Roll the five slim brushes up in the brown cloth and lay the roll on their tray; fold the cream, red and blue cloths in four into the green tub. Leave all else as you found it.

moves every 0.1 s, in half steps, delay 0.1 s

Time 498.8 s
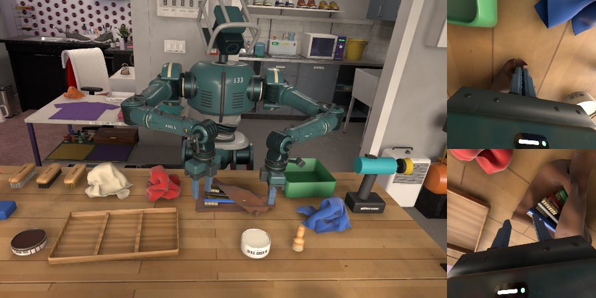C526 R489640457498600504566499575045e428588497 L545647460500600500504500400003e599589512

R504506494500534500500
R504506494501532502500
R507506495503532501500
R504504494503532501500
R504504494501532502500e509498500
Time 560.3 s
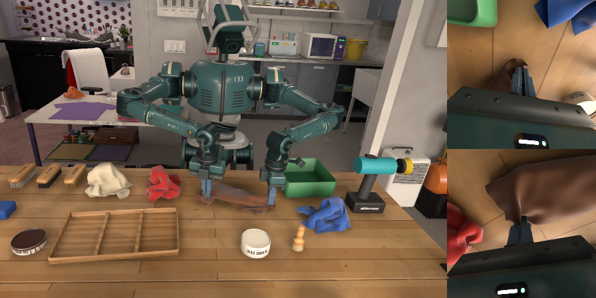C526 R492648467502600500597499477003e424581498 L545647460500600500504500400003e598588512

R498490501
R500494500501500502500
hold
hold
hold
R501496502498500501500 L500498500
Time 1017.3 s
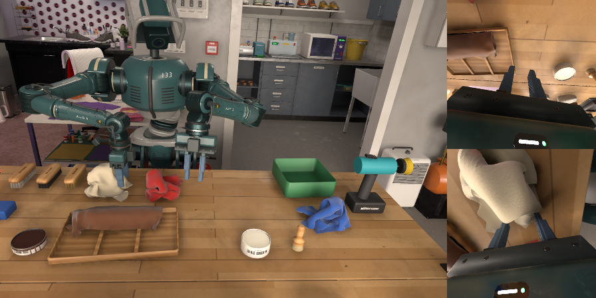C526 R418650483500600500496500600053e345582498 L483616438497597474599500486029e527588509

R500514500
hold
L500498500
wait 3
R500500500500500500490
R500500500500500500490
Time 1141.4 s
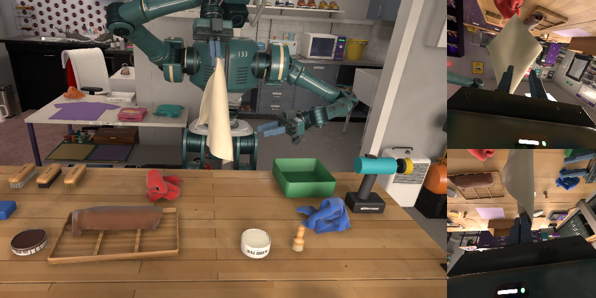C526 R495544476512588454595504532002e417517513 L533593481408518465535499406033e629587560

R502498499498534496500 L489510505500490500500
R503498501500534496500 L489512505500490500500
R503498501499534494500 L489512505500488500500
R503500501499534494500 L490512507500488500500
R502500499500534496500 L488512507500490500500
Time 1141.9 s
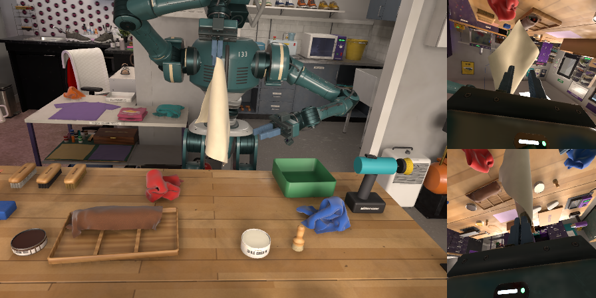C526 R495543476499588452600499497002e423513514 L530597482412518455546500411030e630585561

R502498499498532496500 L487510506500490500500e507472486
R502498499498526496500 L485508505500492500500e508456473
R500498500498522496500 L487506506500494500500e506446464
R500500500498520496500 L495508504500494500500e506442469
R502500499501522497500e516488506 L496508506500494500500e502450471
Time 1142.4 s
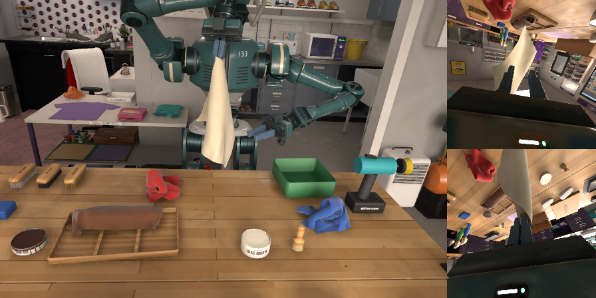C526 R496543476490587453595495470002e429510514 L526600484416517448553500415030e632576556

R502498499501524497500 L495510504500492500500e498460470
R500498500498522496500e515486509 L495510502502492499500
R500500500498520496500 L495510502502492499500
R500500500501516497500e511488506 L493508505
R502500499499512498500 L495506504499496498500
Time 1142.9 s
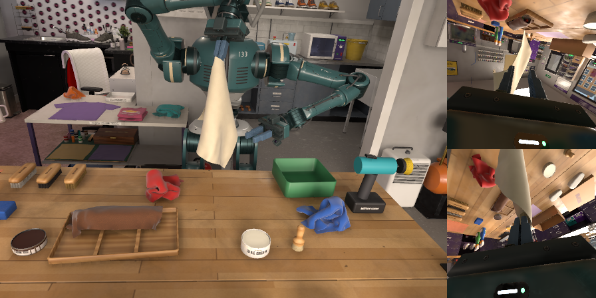C526 R496543476483588455587492451002e433507516 L525602485420517442559500419030e632567550

R502498499499508498500
hold
R498500501
hold
hold
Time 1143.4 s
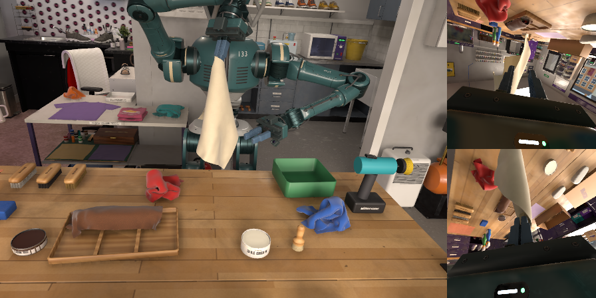C526 R496543476481588456584491446002e434506516 L524603485422518440560500420030e631566548

hold
hold
hold
hold
hold
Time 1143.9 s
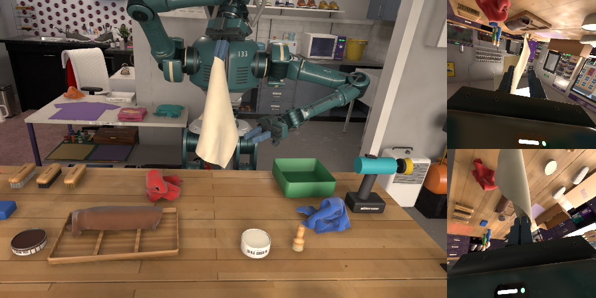C526 R496543476481588456584491446002e434506516 L524603485422518440560499420030e631566548

hold
hold
hold
hold
hold
hold
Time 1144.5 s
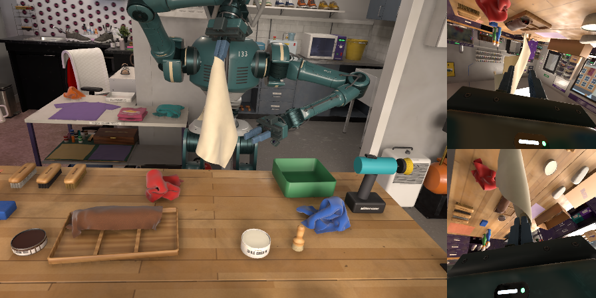C526 R496543476481588456584491446002e434506516 L524603485422518440560499420030e631566548

hold
hold
hold
hold
hold
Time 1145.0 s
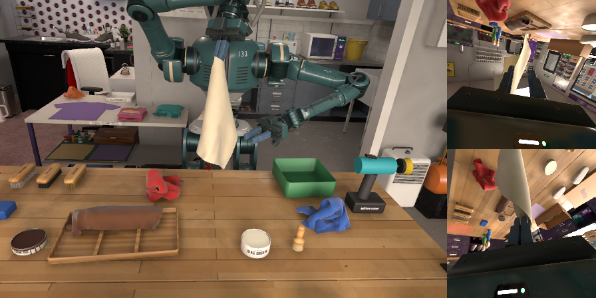C526 R496543476481588456584491446002e434506516 L524603485422518440560499420030e631566548

hold
hold
hold
hold
hold
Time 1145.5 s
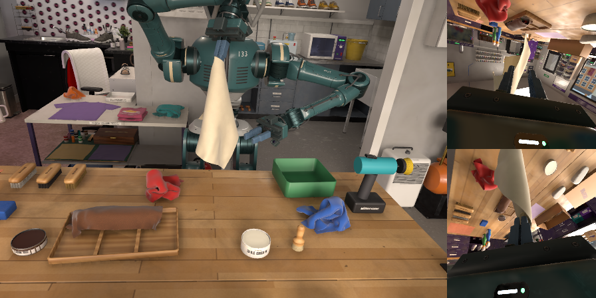C526 R496543476481588456584491446002e434506516 L524603485422518441560499420030e631566548

hold
L493500503501498502500
L486502508
L479502511498496501500
L476502515498494501500
L474500516498494501500
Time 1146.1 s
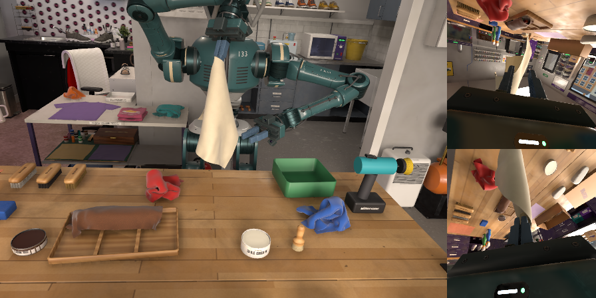C526 R496543476481588456584491446002e434506516 L522603487423517439562500421030e630567546

L472500517499494503500
L474502516499494503500
L476502515
L480500513498496501500
L484500509498496501500
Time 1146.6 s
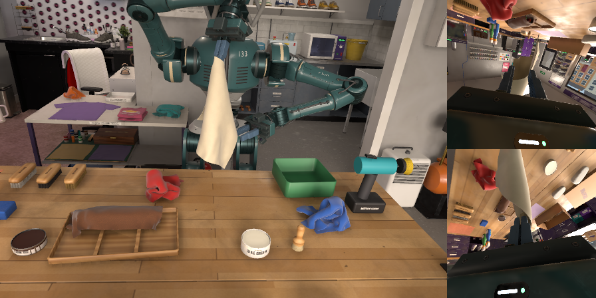C526 R496543476481588456584491446002e434506516 L515603491426515435566500425030e625569538

L492500506
hold
hold
hold
L491500495497498503500
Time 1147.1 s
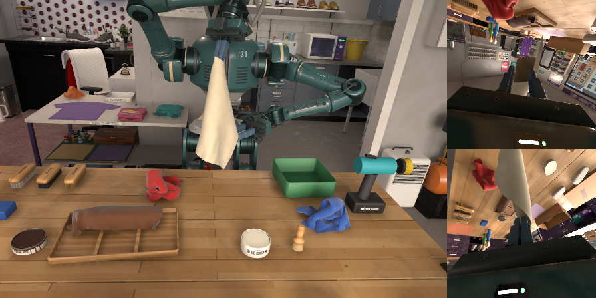C526 R496543476481588456584491446002e434506516 L512603493427514434567500426030e624571536

L483498492494494507500
L475498489492492508500
L473498488491490510500
L470496487490490511500
L468496488490490511500
